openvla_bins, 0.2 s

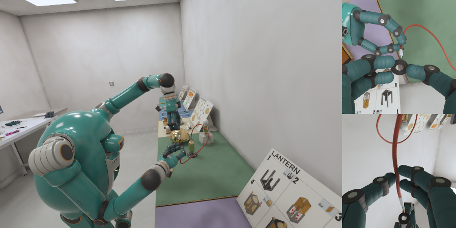R 41 166 758, 49 -35 80, -86 -5 51, 2, tips 0 -12 146, 12 7 148, -12 7 148. L 31 74 742, 22 96 16, 31 -22 93, 14, tips 0 18 130, 12 -13 131, -12 -14 130. Base. Camera 643, -10 -95 -30

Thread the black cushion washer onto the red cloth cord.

128 128 128 128 128 128 0 128 128 128 128 128 128 128 128 128 129 137 132 126 128 128 0 128 128 128 128 128 128 128 128 128 128 128 128
